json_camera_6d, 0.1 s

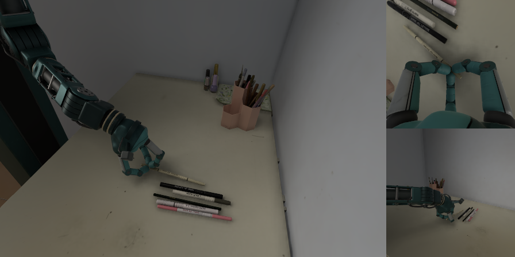R -119 110 577, 37 77 52, -90 15 41, 5, tips 0 -9 134, 10 6 137, -10 6 137. Camera 479, 5 -77 -64
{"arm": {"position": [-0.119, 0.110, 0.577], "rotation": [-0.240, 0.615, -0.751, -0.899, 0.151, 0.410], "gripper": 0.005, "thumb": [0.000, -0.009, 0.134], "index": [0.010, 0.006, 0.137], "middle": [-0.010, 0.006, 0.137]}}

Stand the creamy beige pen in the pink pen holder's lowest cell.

{"arm": {"position": [-0.118, 0.095, 0.564], "rotation": [-0.240, 0.615, -0.751, -0.893, 0.164, 0.419], "gripper": 0.000, "thumb": [0.000, -0.008, 0.134], "index": [0.004, 0.003, 0.132], "middle": [-0.003, 0.002, 0.132]}}
